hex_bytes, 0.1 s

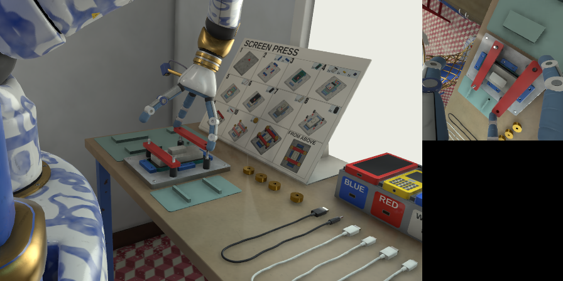R -54 273 787, -33 92 -23, 76 40 51, 142, tips 0 -92 141, 81 44 142, -71 41 146. Base. Camera 359, 2 35 94, 100 -6 0

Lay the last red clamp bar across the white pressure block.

80481081F800800800004800800800800800800800800800800800800
